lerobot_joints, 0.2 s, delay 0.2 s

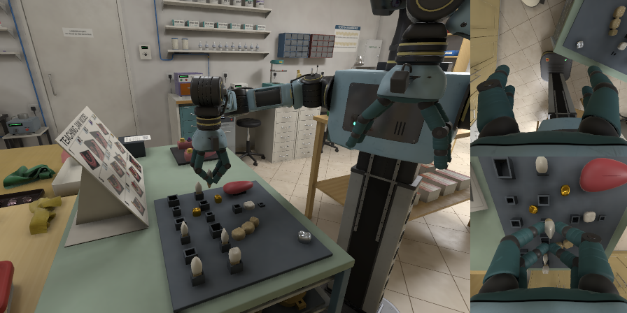R joints 74 49 -63 92 -101 105 61, 517 -260 131, 0 0 -100, -93 37 0, 10, tips 18 -11 131, 19 15 131, -19 7 129, -19 -7 129. L joints 98 34 -66 106 -74 115 -13, 398 107 280, 0 0 -100, 0 -100 0, 112, tips 19 66 131, 19 -66 131, -19 -66 131, -19 66 131. Torso joints 710. Base. Camera 868 197 418, -64 -67 -37, -72 69 0
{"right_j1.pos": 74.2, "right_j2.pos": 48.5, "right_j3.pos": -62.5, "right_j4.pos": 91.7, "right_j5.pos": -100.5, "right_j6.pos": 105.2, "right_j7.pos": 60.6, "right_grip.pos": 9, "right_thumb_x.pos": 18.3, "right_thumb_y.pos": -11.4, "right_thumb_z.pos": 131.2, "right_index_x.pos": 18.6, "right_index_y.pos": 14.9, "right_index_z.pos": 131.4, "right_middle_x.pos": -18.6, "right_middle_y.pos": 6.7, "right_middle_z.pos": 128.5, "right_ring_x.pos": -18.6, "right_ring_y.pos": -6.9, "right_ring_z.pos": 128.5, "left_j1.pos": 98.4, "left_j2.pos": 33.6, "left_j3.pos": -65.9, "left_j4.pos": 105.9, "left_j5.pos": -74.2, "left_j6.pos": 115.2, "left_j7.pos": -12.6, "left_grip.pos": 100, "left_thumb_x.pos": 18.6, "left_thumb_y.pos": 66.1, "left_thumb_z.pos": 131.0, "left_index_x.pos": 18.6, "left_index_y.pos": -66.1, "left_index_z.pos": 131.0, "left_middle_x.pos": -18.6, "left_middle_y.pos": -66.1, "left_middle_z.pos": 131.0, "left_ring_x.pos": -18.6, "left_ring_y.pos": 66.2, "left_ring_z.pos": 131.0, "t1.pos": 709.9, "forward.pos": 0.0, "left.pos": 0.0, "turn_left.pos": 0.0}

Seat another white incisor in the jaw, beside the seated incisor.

{"right_j1.pos": 69.3, "right_j2.pos": 70.5, "right_j3.pos": -57.6, "right_j4.pos": 106.6, "right_j5.pos": -92.9, "right_j6.pos": 104.1, "right_j7.pos": 52.5, "right_grip.pos": 0, "right_thumb_x.pos": 18.3, "right_thumb_y.pos": -4.0, "right_thumb_z.pos": 128.3, "right_index_x.pos": 18.6, "right_index_y.pos": 3.6, "right_index_z.pos": 127.3, "right_middle_x.pos": -18.6, "right_middle_y.pos": 4.4, "right_middle_z.pos": 127.7, "right_ring_x.pos": -18.6, "right_ring_y.pos": -4.5, "right_ring_z.pos": 127.7, "left_j1.pos": 98.4, "left_j2.pos": 33.5, "left_j3.pos": -65.9, "left_j4.pos": 105.9, "left_j5.pos": -74.2, "left_j6.pos": 115.2, "left_j7.pos": -12.6, "left_grip.pos": 100, "left_thumb_x.pos": 18.6, "left_thumb_y.pos": 66.1, "left_thumb_z.pos": 131.0, "left_index_x.pos": 18.6, "left_index_y.pos": -66.1, "left_index_z.pos": 131.0, "left_middle_x.pos": -18.6, "left_middle_y.pos": -66.1, "left_middle_z.pos": 131.0, "left_ring_x.pos": -18.6, "left_ring_y.pos": 66.2, "left_ring_z.pos": 131.0, "t1.pos": 709.9, "forward.pos": 0.1, "left.pos": 0.0, "turn_left.pos": 0.0}
